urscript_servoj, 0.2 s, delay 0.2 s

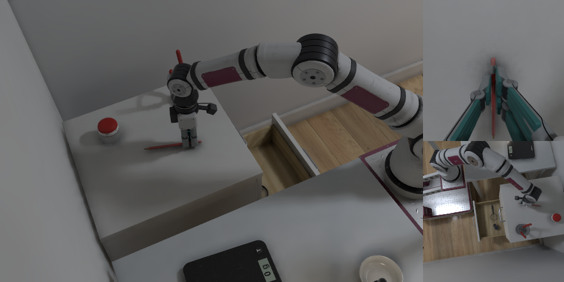R joints 28 48 -10 69 9 62 -22, 900 -364 766, 3 -2 -100, 30 95 0, 6. Torso joints 196. Camera 1142 553 1902, -20 -60 -77, -91 40 -7
servoj([0.4962, 0.8302, -0.1815, 1.2058, 0.1600, 1.0805, -0.3853])
rq_move(242)
set_torso([0.196])

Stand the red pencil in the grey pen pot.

servoj([0.4610, 0.7506, -0.2362, 1.2172, 0.1811, 1.0940, -0.2042])
rq_move(255)
